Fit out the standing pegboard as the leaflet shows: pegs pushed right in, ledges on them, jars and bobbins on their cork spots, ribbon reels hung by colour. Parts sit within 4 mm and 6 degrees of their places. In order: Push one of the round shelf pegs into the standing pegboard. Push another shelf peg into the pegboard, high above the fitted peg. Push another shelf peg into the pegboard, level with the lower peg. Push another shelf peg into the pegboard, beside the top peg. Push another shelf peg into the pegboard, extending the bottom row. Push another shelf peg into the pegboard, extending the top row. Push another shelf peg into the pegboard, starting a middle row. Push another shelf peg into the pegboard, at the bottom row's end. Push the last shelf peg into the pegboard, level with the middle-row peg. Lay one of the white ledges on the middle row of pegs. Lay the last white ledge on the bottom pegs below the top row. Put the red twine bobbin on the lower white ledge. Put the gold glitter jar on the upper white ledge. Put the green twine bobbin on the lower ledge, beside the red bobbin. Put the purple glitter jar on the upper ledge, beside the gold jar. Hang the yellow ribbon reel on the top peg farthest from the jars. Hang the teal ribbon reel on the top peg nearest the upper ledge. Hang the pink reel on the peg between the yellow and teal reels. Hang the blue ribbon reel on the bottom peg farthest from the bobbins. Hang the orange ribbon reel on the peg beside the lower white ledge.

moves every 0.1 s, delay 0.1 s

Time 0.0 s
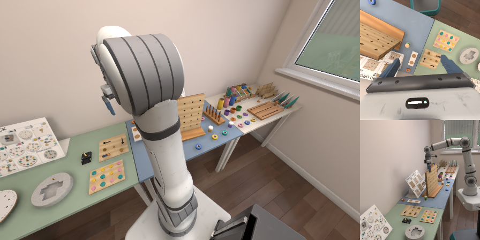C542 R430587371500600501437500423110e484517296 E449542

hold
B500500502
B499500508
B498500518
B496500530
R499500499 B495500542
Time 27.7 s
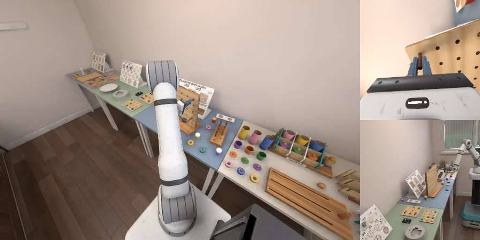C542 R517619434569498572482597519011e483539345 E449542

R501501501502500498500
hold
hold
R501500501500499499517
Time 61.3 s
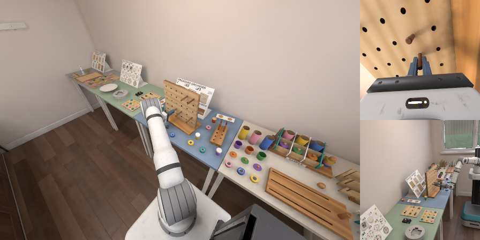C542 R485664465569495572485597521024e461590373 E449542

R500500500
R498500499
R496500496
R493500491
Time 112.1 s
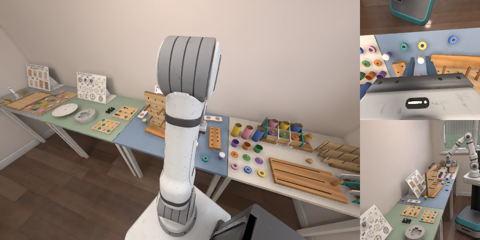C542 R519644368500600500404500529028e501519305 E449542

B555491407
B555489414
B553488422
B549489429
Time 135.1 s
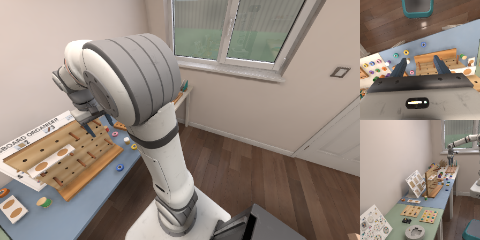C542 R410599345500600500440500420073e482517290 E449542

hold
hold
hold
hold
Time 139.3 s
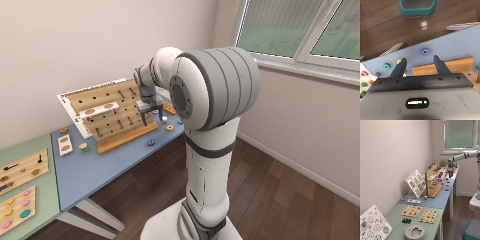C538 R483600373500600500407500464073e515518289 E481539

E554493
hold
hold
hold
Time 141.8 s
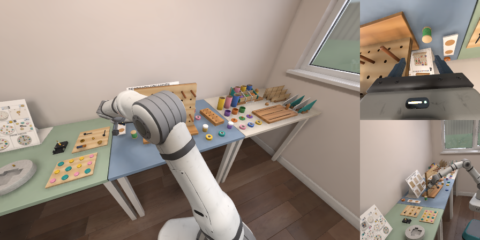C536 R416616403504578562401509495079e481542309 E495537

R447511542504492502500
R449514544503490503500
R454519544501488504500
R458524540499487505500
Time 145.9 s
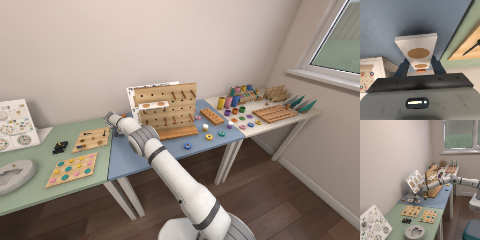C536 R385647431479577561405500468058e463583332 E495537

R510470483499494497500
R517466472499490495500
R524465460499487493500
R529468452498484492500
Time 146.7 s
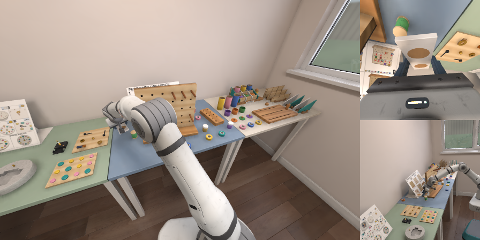C536 R404622400471582549424512436058e486539309 E495537

R549487457496481495500
R553489462495481497500
R558491469495481498500
R561493476496481499500
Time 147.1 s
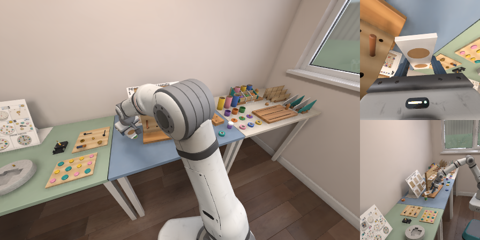C536 R426617382464586535446511417058e505526297 E495537

R563494484496482500500
R564494491496482501500
R564494498496483502500
R564495503497483503500
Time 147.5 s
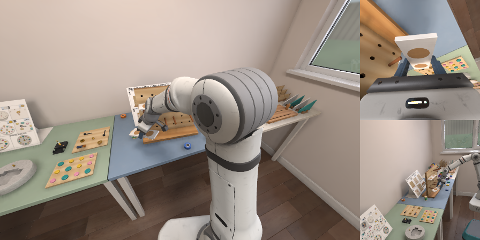C536 R453614376456587520471507405058e519521290 E495537

R563495509497483504500
R562495514498484505500
R561496520498484506500
R560496525499484506500
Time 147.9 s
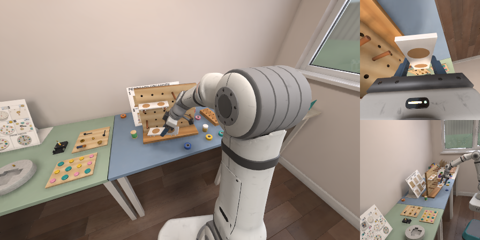C536 R480612379447585505494503400058e527522296 E495537

R555497532500484507500
R548498536500484507500
R534502537500487506500
R520504534500491505500
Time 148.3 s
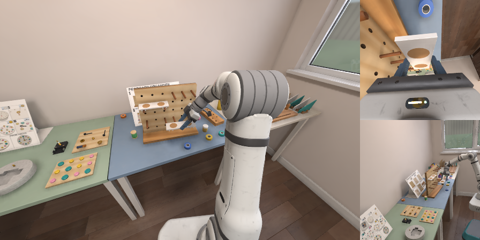C536 R503611393439579491518503402058e534530314 E495537

R508503524500495503500
R501503514
R499501506
hold
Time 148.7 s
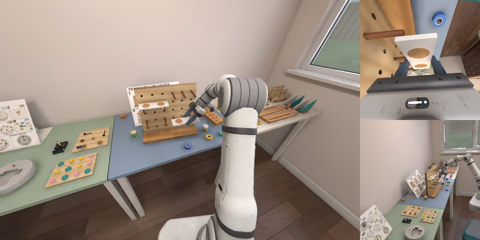C536 R506612402437577487524503403058e535535322 E495537

R500500500
hold
hold
hold
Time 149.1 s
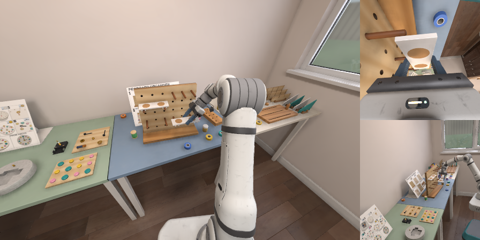C536 R506612402437577487524503403058e535535322 E495537

R500501503501500501500
R499502506
R499505511501500500500
R498506514
R498507514501500500500
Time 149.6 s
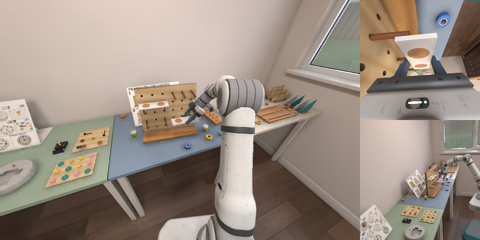C536 R505614405437577488524505403058e535537326 E495537

R498507512
R498507508
R499507505
R500505502
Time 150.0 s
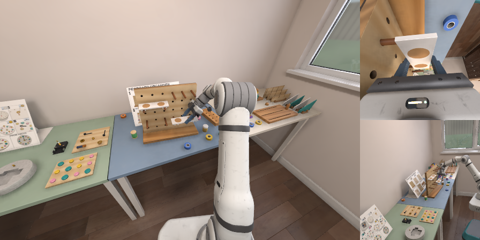C536 R504617410437577489524506403058e535540329 E495537

R500503500
hold
R500500500
hold
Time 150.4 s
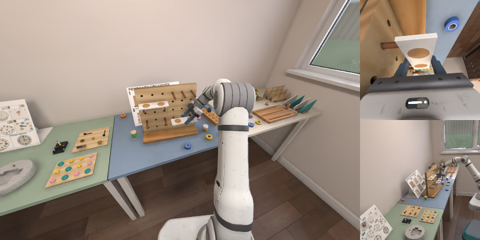C536 R504618410437577489524506403058e535540330 E495537

hold
hold
R500500500500500500515
hold
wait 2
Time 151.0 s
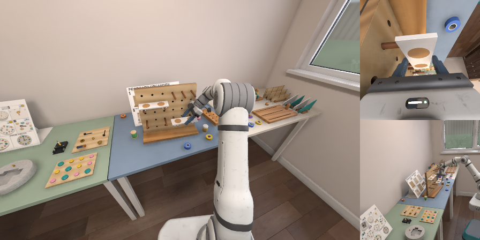C536 R504618410437577489524506403072e535540330 E495537

hold
hold
R500498499
R500494499
R501489498
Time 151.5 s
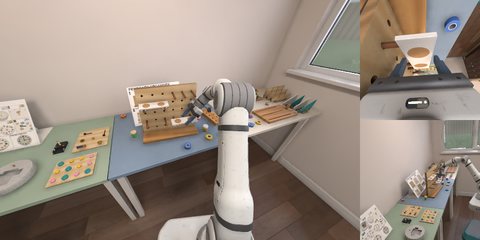C536 R504617410437577489524506403073e535540330 E495537

R501484495
R503484486
R506489476
R509496468
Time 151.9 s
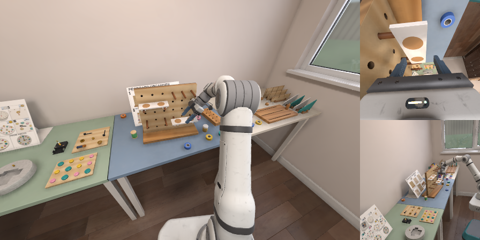C536 R506612404437577489524506403073e535535323 E495537

R509501463
R508506466
R506512475
R503516489
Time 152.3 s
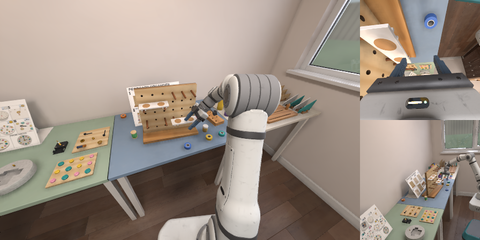C536 R509614391437577489524506403073e536529314 E495537

R500516503
R497511512
R495504517
R495500517
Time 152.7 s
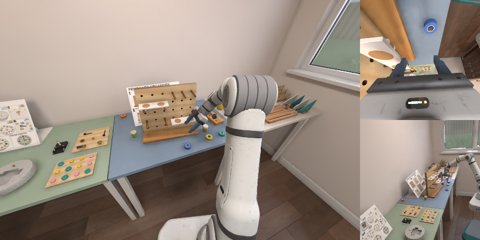C536 R508619394437577489524506403072e536532318 E495537

R497500515
R498500511
R498499506
R499499502
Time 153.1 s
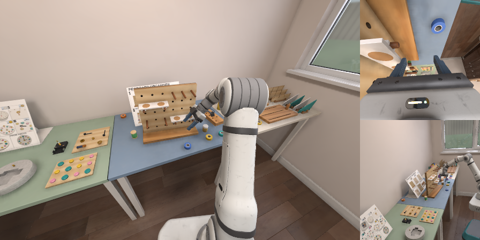C536 R507619399437577489524505403072e536534322 E495537

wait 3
R500500500
hold
hold
R501497497
R503494493500501500490
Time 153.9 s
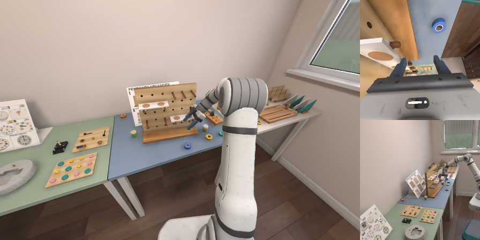C536 R507619399437577489524506403073e536534321 E495537

R511489491501504501500
R520485494502509502500
R530484509503514503500
R537487527504518504500
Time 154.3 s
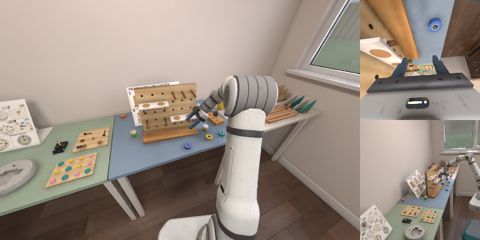C536 R513614397435576497514508401062e539531315 E495537

R537493545504519505500
R532496555503519505500
R525499562502520505500
R520501565502520505500
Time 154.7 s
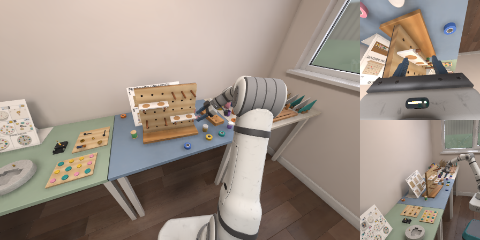C536 R528610417432570519486513402062e546537323 E495537

R514503567502520505500
R509504569501521506500
R503507569501523506500
R499510568501524506500
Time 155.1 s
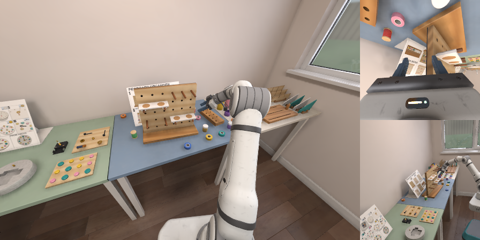C536 R535612446435564540456511411062e549549337 E495537

R494515566500524506500
R490520563500524506500
R487526559500524506500
R486530552499522506500
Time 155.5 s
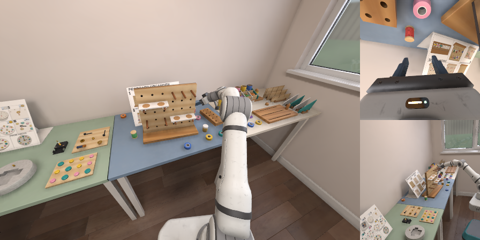C536 R532620476449559563424505435062e545564350 E495537

R487532540499517504500
R490530526500512503500
R494521513501507501500
R497513504
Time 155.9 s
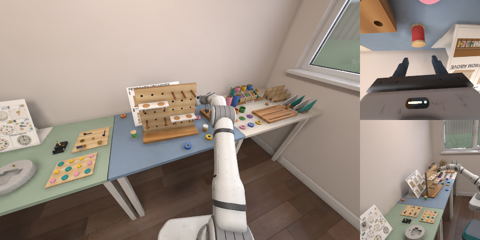C536 R528633489459557571413500450062e541576357 E495537

R498505500
R499502500
hold
hold
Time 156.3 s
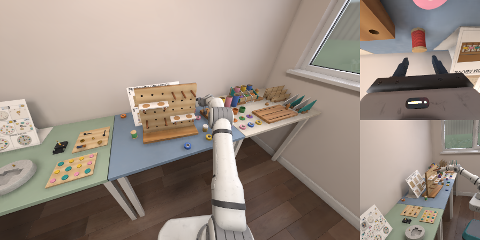C536 R528634489460557571413500451062e541577358 E495537

hold
R500503499
R501507498
R501512497499500501500
R501516497
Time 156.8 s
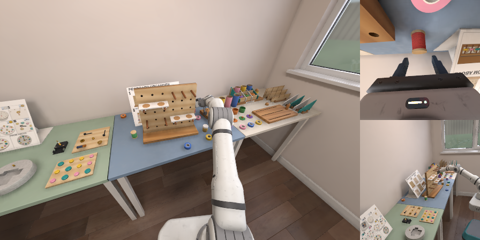C536 R528636488460557571413500451062e541577358 E495537

R501519498
R501519499
R500516499
R500513499
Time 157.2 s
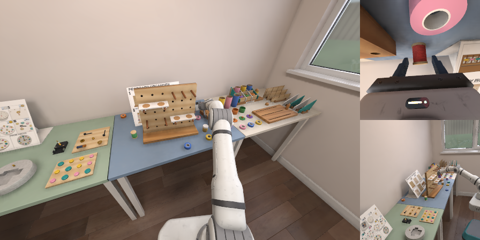C536 R529644488459558571413499450062e542580359 E495537

R500509500
R500505500
hold
hold
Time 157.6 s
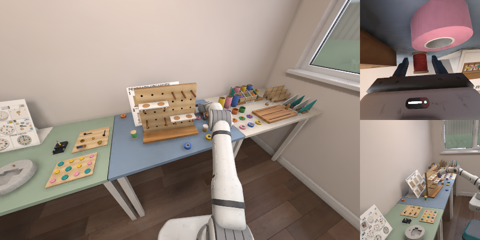C536 R528648488459558571413499450062e542582360 E495537

R500499500500500500460
R500499500500500500460
R500499500500500500460
R500500500500500500460
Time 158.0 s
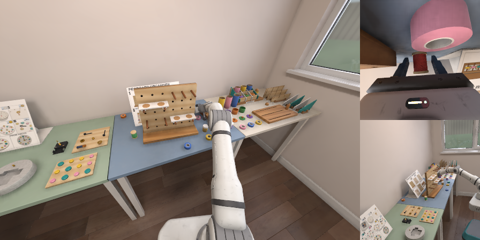C536 R528648488459558571413499450047e542582360 E495537

R500500500500500500460
R500500500500500500460
R500499499500500500465
hold
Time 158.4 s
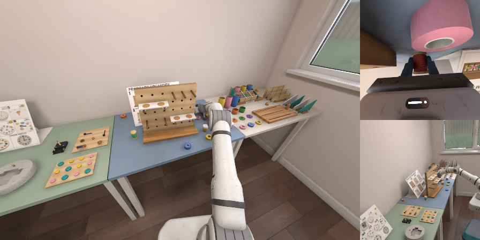C536 R528648488459558571413499450034e542582360 E495537

hold
hold
R500496500
R500490500
R501482498
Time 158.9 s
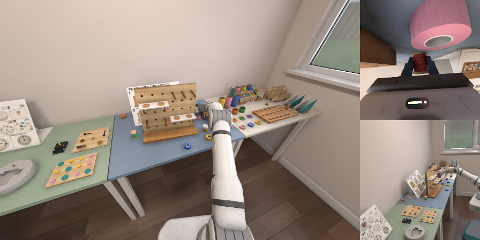C536 R528646488459558571413499450034e542581359 E495537

R502475494501500500500
R504467484501499499500
R506461473502498499500
R510458461503497499500
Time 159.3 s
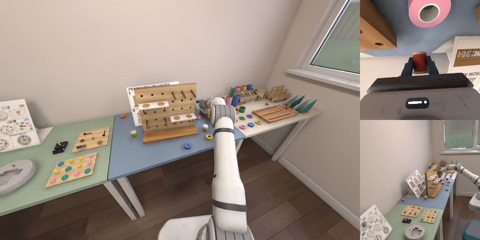C536 R530630479459556572414502449034e542567353 E495537

R513460452503496499500
R513462447502495499500
R513465444502495499500
R510470442502495499500
